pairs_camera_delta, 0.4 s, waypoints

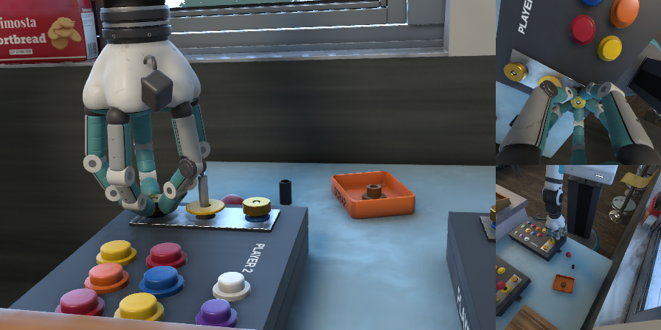R -90 32 549, 5 96 29, -80 -14 59, 19, tips 0 -17 143, 16 -5 143, 12 13 144, -10 14 144, -16 -6 144. Base. Camera 1050, -5 -96 -28

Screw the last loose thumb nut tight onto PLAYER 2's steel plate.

position x=+0 y=-1 z=+0 rotation rx=+0.7 ry=+17.8 rz=+5.0 grip=-14 thumb thumb_x=+0 thumb_y=+13 thumb_z=-8 index index_x=-23 index_y=+8 index_z=-15 middle middle_x=-18 middle_y=-18 middle_z=-16 ring ring_x=+13 ring_y=-21 ring_z=-16 little little_x=+23 little_y=+7 little_z=-15 | base forward=+0 left=+0 turn_left=+0.0
